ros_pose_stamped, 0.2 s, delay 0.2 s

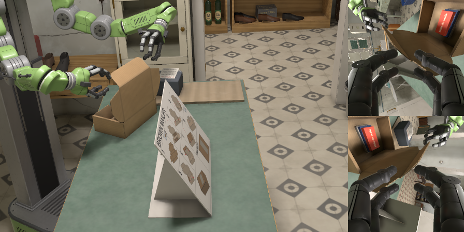R 573 -152 251, 15 91 -40, 7 39 92, 29, tips 19 -22 146, 18 22 146, -18 22 147, -18 -21 146. L 570 142 251, 18 -90 -40, -8 40 -92, 28, tips 19 22 146, 18 -22 147, -18 -21 147, -18 22 146. Base. Camera 1628 -1308 949, -48 73 -49, 85 52 -6
right_pose: {position: {x: 0.5729, y: -0.1517, z: 0.2508}, orientation: {x: 0.071, y: 0.833, z: 0.548, w: 0.043}}
right_gripper: {position: 0.0286}
right_thumb: {thumb_x: 0.0186, thumb_y: -0.0223, thumb_z: 0.1463}
right_index: {index_x: 0.0184, index_y: 0.0223, index_z: 0.1462}
right_middle: {middle_x: -0.0184, middle_y: 0.0220, middle_z: 0.1469}
right_ring: {ring_x: -0.0184, ring_y: -0.0214, ring_z: 0.1465}
left_pose: {position: {x: 0.5697, y: 0.1424, z: 0.2514}, orientation: {x: -0.081, y: 0.834, z: -0.544, w: 0.052}}
left_gripper: {position: 0.0278}
left_thumb: {thumb_x: 0.0185, thumb_y: 0.0216, thumb_z: 0.1462}
left_index: {index_x: 0.0184, index_y: -0.0222, index_z: 0.1466}
left_middle: {middle_x: -0.0184, middle_y: -0.0214, middle_z: 0.1466}
left_ring: {ring_x: -0.0184, ring_y: 0.0224, ring_z: 0.1462}
base: {forward: 0.0000, left: 0.0000, turn_left: 0.000}

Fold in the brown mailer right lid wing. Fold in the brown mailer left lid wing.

right_pose: {position: {x: 0.5828, y: -0.1623, z: 0.2460}, orientation: {x: -0.181, y: 0.854, z: 0.476, w: 0.109}}
right_index: {index_x: 0.0184, index_y: 0.0222, index_z: 0.1463}
right_middle: {middle_x: -0.0184, middle_y: 0.0230, middle_z: 0.1465}
right_ring: {ring_x: -0.0184, ring_y: -0.0218, ring_z: 0.1461}
left_pose: {position: {x: 0.5795, y: 0.1542, z: 0.2459}, orientation: {x: 0.172, y: 0.857, z: -0.472, w: 0.116}}
left_gripper: {position: 0.0279}
left_thumb: {thumb_x: 0.0185, thumb_y: 0.0216, thumb_z: 0.1460}
left_index: {index_x: 0.0184, index_y: -0.0223, index_z: 0.1465}
left_middle: {middle_x: -0.0184, middle_y: -0.0218, middle_z: 0.1463}
left_ring: {ring_x: -0.0184, ring_y: 0.0229, ring_z: 0.1462}
base: {forward: -0.0001, left: 0.0000, turn_left: 0.000}
